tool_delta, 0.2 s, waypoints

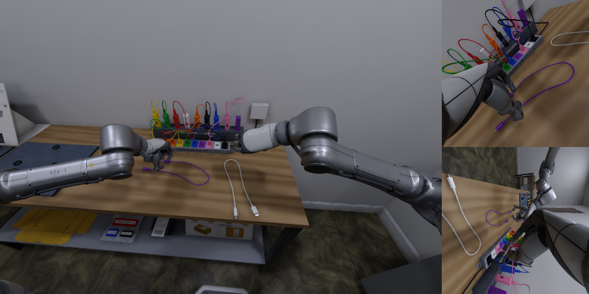R 78 366 407, -20 68 71, -96 1 -28, 15, tips 15 28 134, 17 73 136, 7 47 80, -11 43 71. L -222 484 428, 0 100 0, -38 0 -92, 13, tips 16 -30 123, 18 -72 124, 7 -47 80, -11 -44 71. Base. Head 4 42. Camera 553, 0 67 74, 100 0 0

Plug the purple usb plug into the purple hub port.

R500500500500500500499t500500500i500500500m500499500r500500499 L478501504500500480500t500499500m500500500r500500500 B500500500 E496500
